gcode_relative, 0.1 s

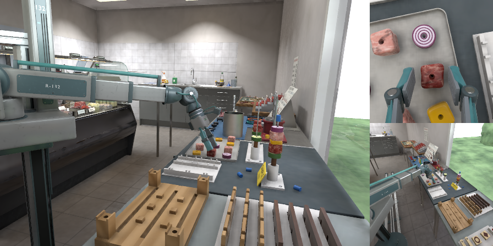R 459 656 869, 46 19 -87, 38 -92 0, 45. Base. Camera 1110 -117 1167, -71 67 -20, 68 73 3

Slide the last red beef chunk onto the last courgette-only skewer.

G91 G1 X-0.1 Y-0.3 Z-3.9
